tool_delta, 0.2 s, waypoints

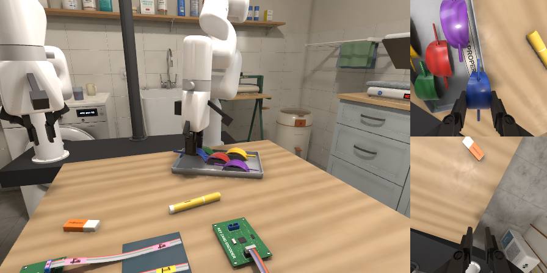R -363 149 479, 0 100 0, -74 0 -67, 20. L -31 223 600, -5 100 -5, -32 -6 -95, 39. Camera 309, 0 32 95, 100 0 0

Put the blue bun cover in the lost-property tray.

R500500500501500500500 L508490500507502497490
